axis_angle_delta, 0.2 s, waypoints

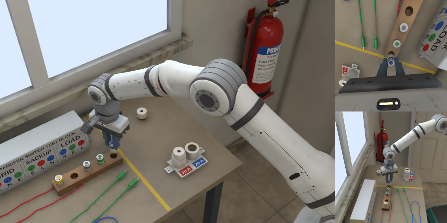R 731 62 87, -1 0 -100, 99 16 -1, 20. Camera 93 595 1047, 44 -55 -71, -78 -62 0

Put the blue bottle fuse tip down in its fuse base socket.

position: -1.6 -1.4 3.3; rotation: 0.00 0.00 1.00 10.0; gripper: 0.0
